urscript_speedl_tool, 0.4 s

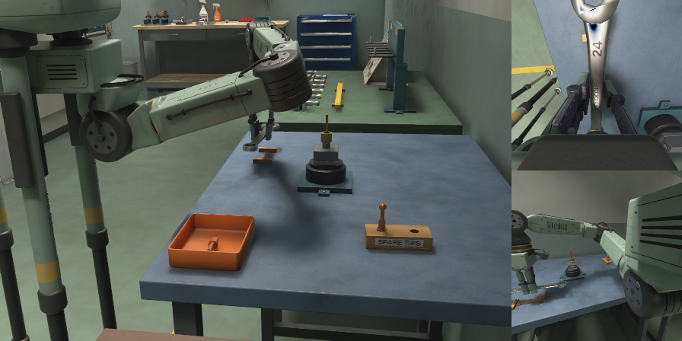R 8 358 1378, -1 100 0, 97 1 -25, 23. Base. Camera 1292, -1 32 95, 100 2 0

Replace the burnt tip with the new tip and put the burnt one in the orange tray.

speedl(in_tool([0.042, 0.006, 0.093, 0.00, 0.00, -0.15]), a=5)
rq_move(255)
set_base([0.000, 0.000, 0.000])
